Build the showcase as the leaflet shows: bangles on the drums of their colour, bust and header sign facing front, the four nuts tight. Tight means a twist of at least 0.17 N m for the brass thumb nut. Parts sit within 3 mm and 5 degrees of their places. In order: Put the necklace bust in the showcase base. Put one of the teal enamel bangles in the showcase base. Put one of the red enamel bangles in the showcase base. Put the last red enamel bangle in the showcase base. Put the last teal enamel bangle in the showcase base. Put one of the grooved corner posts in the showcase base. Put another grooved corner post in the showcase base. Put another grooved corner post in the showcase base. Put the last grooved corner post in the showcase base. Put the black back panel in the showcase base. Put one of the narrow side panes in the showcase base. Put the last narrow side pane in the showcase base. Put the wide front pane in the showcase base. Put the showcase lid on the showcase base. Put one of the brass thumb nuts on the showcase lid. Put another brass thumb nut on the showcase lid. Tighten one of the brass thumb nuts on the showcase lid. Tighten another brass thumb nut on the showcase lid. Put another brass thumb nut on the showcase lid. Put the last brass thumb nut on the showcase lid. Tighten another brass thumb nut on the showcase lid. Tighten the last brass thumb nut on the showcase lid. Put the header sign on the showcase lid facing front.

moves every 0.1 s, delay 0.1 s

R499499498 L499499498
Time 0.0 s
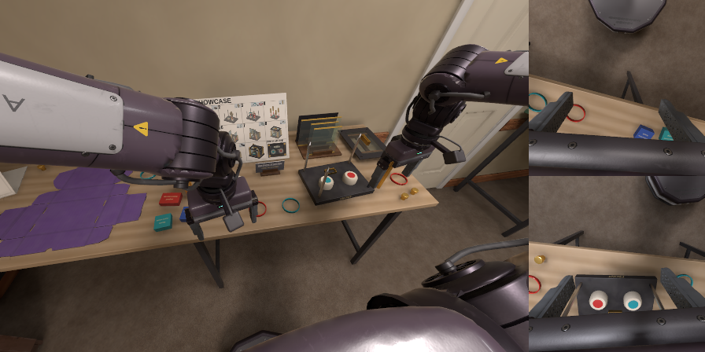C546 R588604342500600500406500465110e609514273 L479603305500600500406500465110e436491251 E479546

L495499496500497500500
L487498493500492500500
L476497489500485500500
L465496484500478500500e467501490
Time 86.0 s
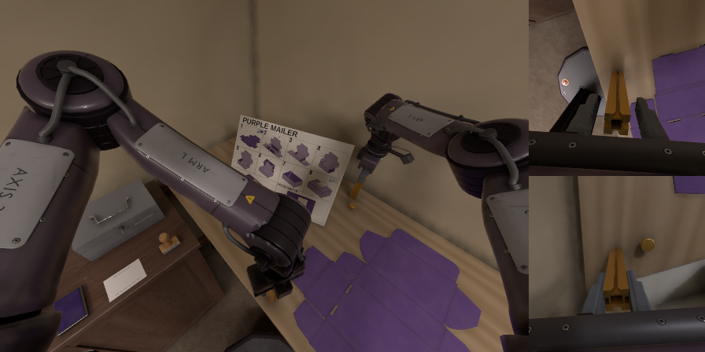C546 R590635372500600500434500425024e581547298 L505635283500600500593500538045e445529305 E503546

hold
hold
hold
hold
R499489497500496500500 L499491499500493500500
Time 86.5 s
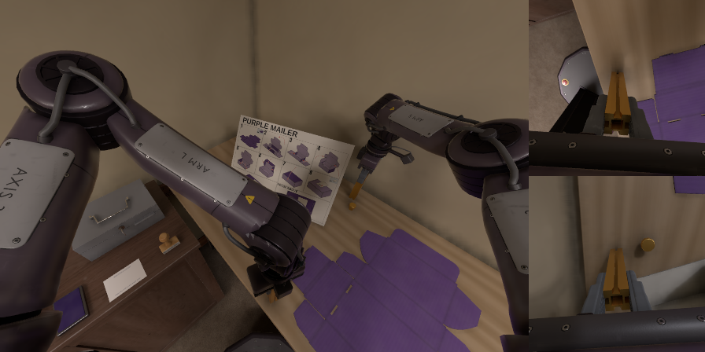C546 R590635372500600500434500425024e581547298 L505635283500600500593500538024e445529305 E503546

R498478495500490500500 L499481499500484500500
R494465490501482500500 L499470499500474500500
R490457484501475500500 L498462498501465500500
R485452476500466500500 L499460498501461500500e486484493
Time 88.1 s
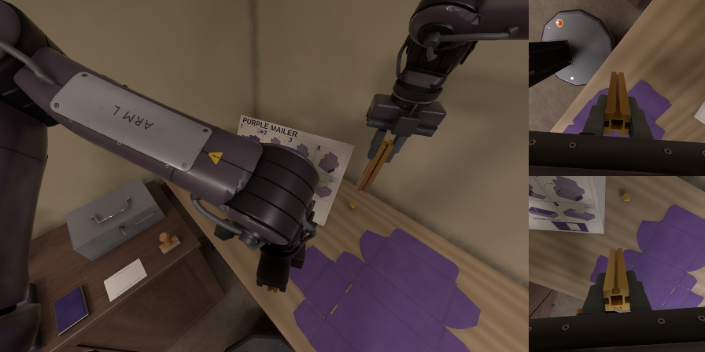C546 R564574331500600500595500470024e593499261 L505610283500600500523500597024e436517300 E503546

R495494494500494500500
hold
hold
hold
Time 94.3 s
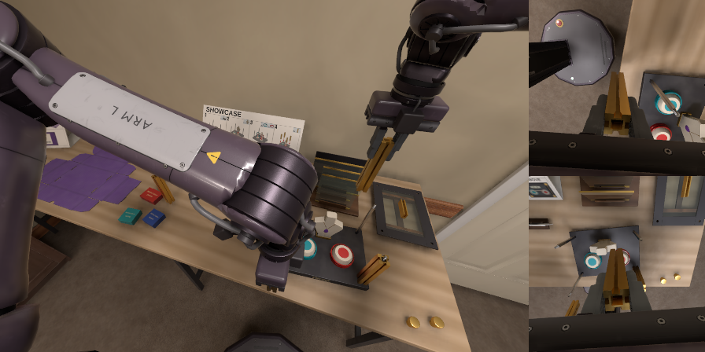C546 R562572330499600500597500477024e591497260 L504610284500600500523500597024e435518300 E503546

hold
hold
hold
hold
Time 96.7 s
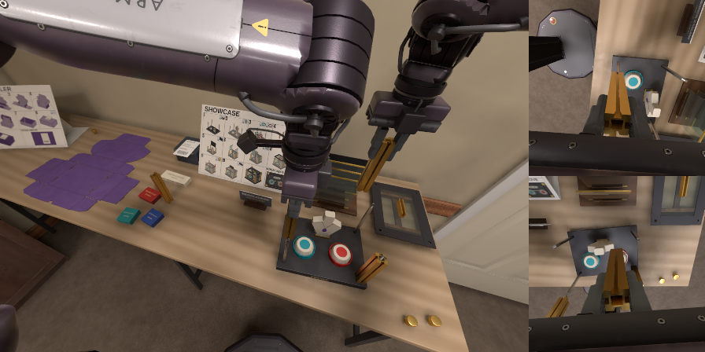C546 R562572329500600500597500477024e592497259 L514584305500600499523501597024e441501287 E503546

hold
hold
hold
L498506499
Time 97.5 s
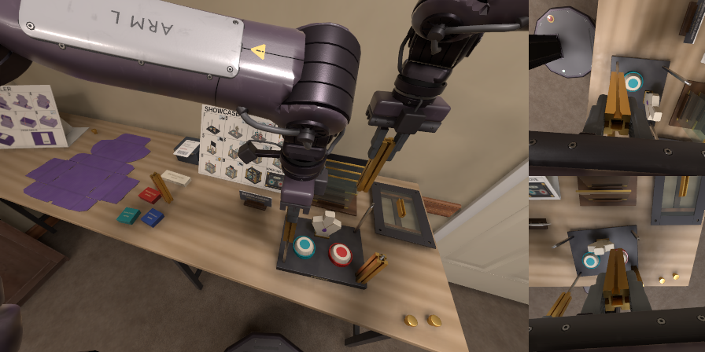C546 R562572329500600500597500477024e592497259 L514590305501600500522500597024e441503289 E503546

L499519498
L499527499
L499536499
L498542499
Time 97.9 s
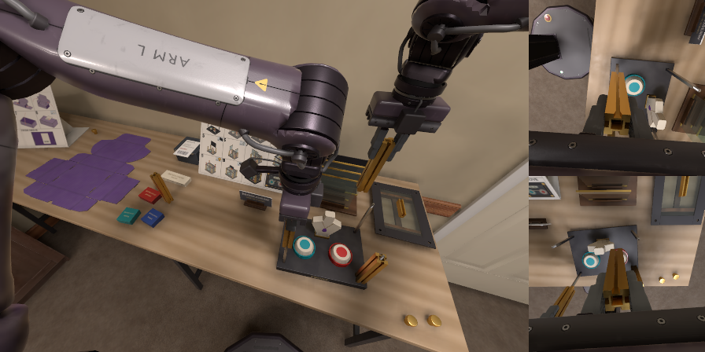C546 R562572329500600500597500477024e592497259 L515600305501600500523500597024e442508293 E503546

L499543499e510520513
L498540498e511518511
L498535498e510518510
L499527498
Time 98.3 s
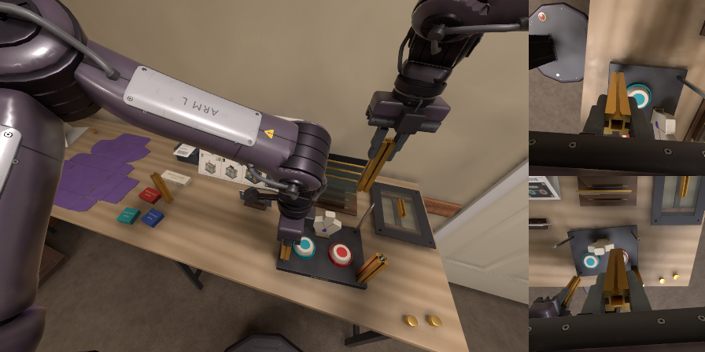C546 R562572329500600500597500477024e592497259 L514618305501600500522500597024e446516299 E503546

L499519499
L498511499
L498507499
hold
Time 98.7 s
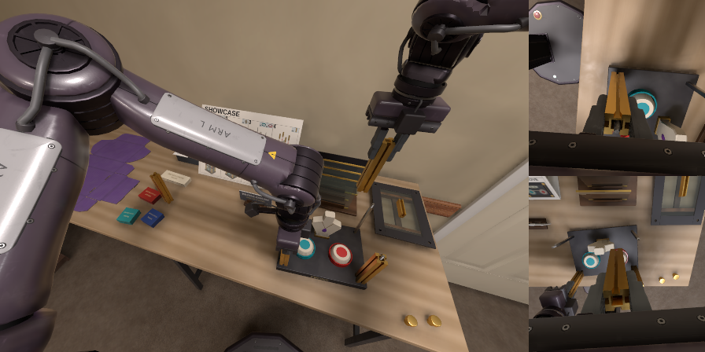C546 R562572329500600500597500477024e592497259 L514628305501600500523500597024e448521302 E503546

hold
hold
L499500499500500500514
hold
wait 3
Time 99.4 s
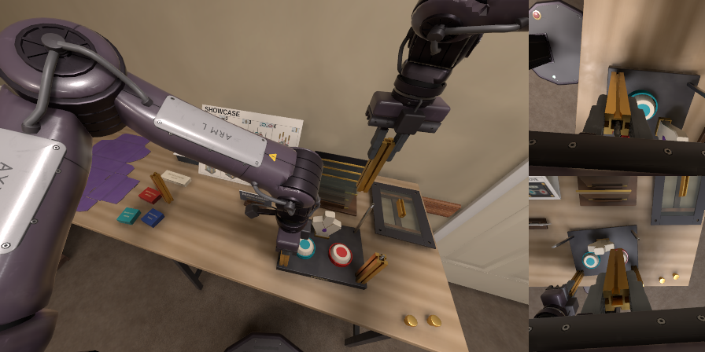C546 R562572329500600500597500477024e592497259 L514629305501600500523500597024e449522302 E503546

hold
hold
hold
L499492498
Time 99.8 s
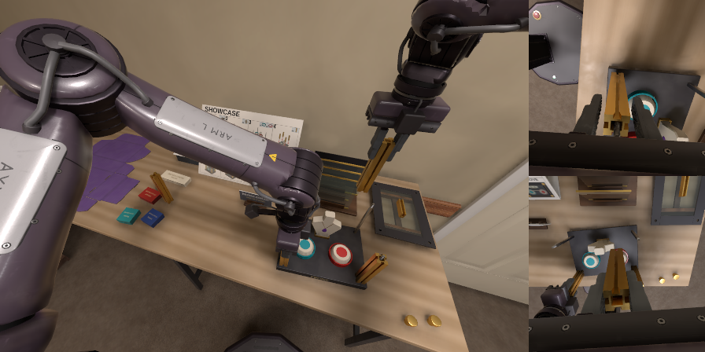C546 R562572329500600500597500477024e592497259 L514629305501600500523500597038e449522302 E503546

L499480499
L496466500500499500500
L491452501500497500500e484475486
L482448505500493500510e476474483
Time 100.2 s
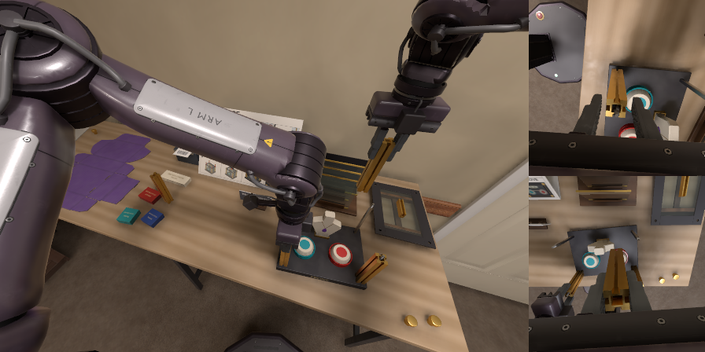C546 R562572329500600500597500477024e592497259 L513615306501600500520500598038e444515298 E503546

L471454509500489500500e467480484
L466467510500487500500
L468482510500488500500
L476493507500491501500
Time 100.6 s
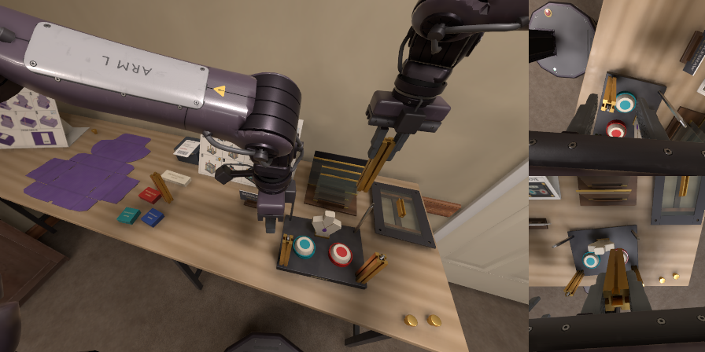C546 R562571329500600500597500477024e592497259 L502601310501600500505500600048e432509293 E503546

L485498504500494501500
L486500504500494501500
L481501506500492500500
L469504509500488500500
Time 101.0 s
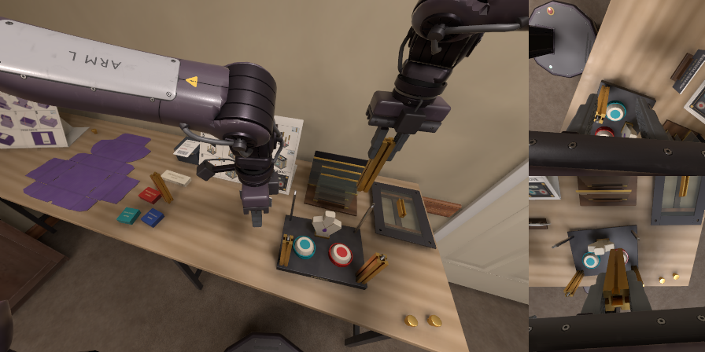C546 R562572329500600500597500477024e592497259 L494600313500600500494500600048e425509292 E503546

L456508514500483500500e469508493
L447512517500479500500e464510490
L443515519500477500500e463514490
L443517519500477500500e465518490
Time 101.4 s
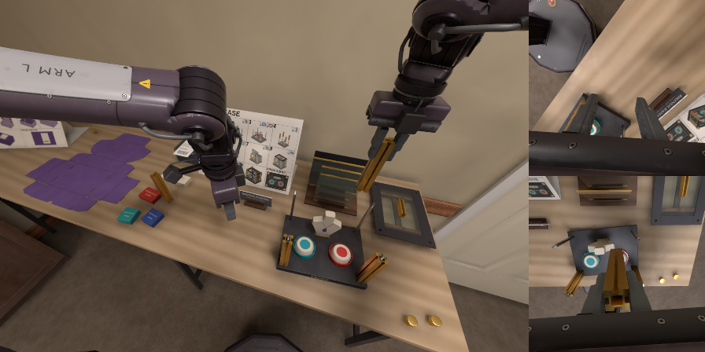C546 R562572329500600500597500477024e593497259 L472605321501600500463500593048e408514287 E503546

L444519518500477501500e469518489
L444521518500477501500e473518489
L445521519500478501500e476518490
L446521518501478501500e480517491
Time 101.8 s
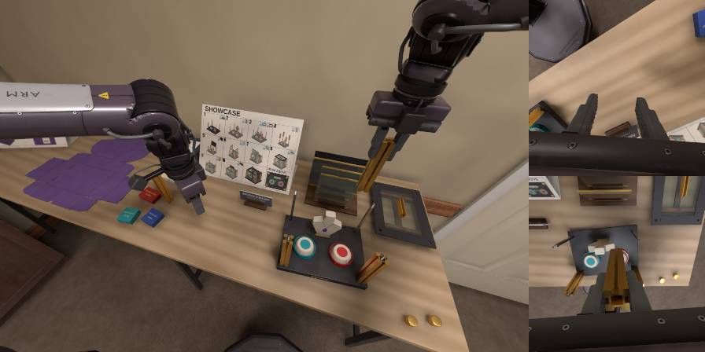C546 R562571329500600500597500477024e593497259 L450613329501600500436501577048e397520283 E503546

L449520517501480500500e484516492
L458518514500483500500
L469513510500487501500
L480508506501491501500
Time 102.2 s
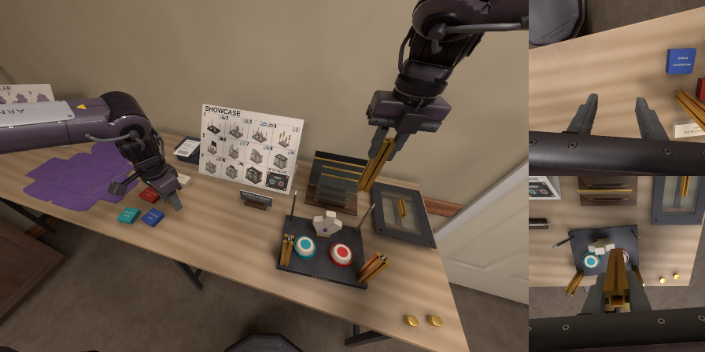C546 R562571329500600500597500477024e593497259 L430622336501600499417501556048e389527279 E503546

L489504503501495501500
L495501501
R501499498 L499499499500499500500
L500499499
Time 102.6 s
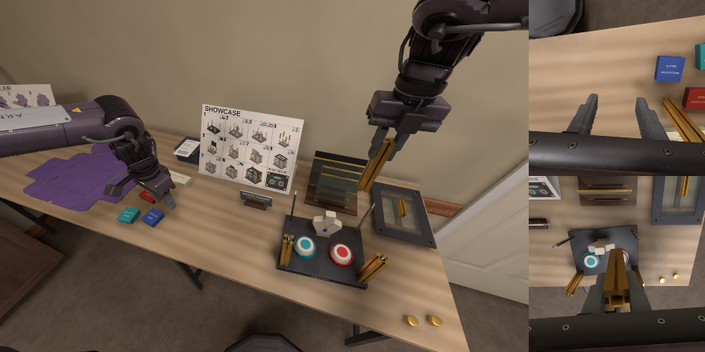C546 R562571329500600500597500477024e593497259 L425624338500600500414500550048e387530278 E503546

hold
hold
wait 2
L503499498
hold
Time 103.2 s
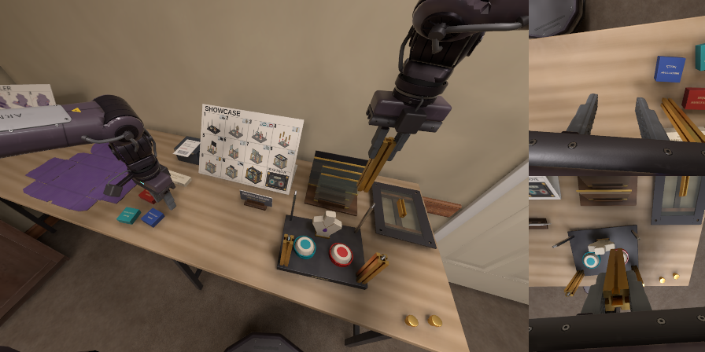C546 R562571329500600500597500477024e593497259 L425624338500600500413500550048e387530278 E503546

hold
hold
B502500500
B509499500
B521498500
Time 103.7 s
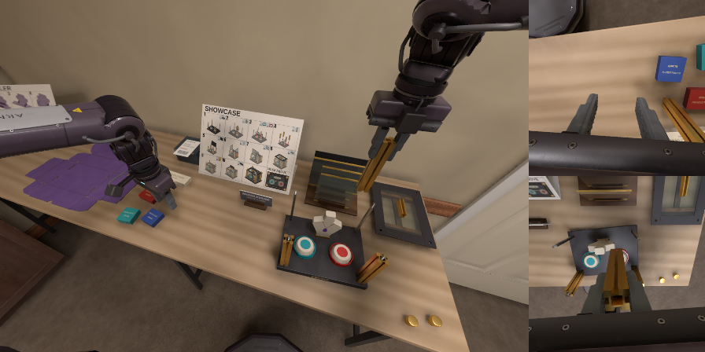C546 R562571329500600500597500477024e593497259 L426624338500600500413500550048e388530279 E503546

L501500502 B531497501
B537496501
B538496501
B534496500
